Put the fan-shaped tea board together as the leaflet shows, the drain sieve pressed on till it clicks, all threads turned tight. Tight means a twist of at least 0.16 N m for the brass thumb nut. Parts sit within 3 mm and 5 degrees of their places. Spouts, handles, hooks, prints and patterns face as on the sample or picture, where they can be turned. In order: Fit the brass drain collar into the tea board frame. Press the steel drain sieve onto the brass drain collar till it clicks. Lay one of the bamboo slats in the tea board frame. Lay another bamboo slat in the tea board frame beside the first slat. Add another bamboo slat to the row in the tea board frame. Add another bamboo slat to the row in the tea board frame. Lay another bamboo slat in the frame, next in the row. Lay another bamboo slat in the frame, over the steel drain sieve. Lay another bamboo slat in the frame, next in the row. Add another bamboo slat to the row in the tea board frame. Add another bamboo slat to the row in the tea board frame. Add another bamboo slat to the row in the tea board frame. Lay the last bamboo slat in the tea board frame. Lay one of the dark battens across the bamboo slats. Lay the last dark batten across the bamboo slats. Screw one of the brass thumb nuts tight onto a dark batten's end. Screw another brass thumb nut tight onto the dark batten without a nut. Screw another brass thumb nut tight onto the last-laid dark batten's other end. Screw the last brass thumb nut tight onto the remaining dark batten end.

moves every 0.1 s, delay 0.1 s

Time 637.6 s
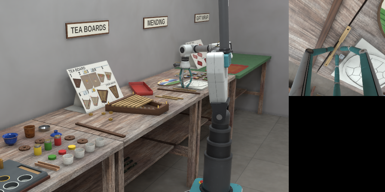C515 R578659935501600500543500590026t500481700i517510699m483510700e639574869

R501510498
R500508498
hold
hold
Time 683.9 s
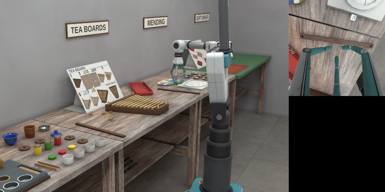C515 R563648918500600499567500426039t500474700i523513700m477513700e639573869

R504523508501504500500
R502514502
R501507499
hold
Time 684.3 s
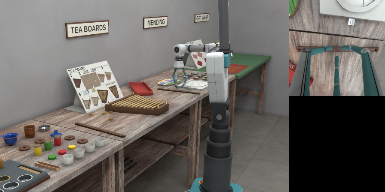C515 R565657923500600500560500420039t500474700i523513700m477513700e637574870

hold
hold
hold
R502503498
R502508498
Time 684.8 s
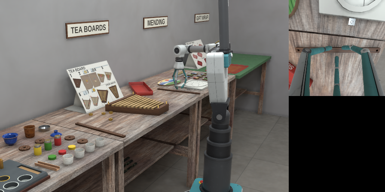C515 R565657923500600500560500420039t500474700i523513700m477513700e637574870

R502511497
R502511498
R501510498
R501507499
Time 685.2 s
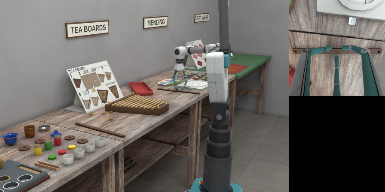C515 R566661923500600500560500420039t500474700i523513700m477513700e638575870

R500504498
hold
hold
hold
